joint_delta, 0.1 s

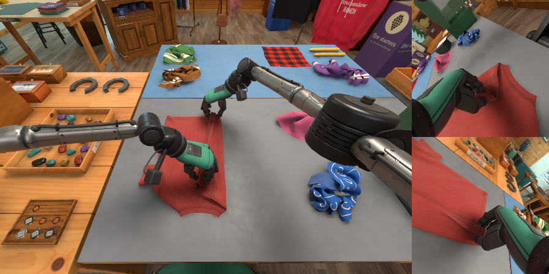R joints 80 8 -79 30 109 -63 -70, 639 -32 30, 0 0 -100, 17 99 0, 18, tips 15 32 124, 21 65 126, 5 65 126, -14 71 123, -29 69 110. L joints 82 46 -99 115 88 -43 -26, 372 14 32, 0 0 -100, -1 100 0, 15, tips 15 -33 124, 21 -62 126, 5 -63 125, -13 -66 122, -29 -67 110. Torso joints 249. Base. Head 0 43. Camera 134 0 498, 65 0 -76, 0 -100 0

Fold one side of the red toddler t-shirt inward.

R501495500496499501501527t500484499i500512498m499511499r502504499l501507499 L499507501502504499493525t500513500i499488499m499488500r501494499l501493499 B500500500
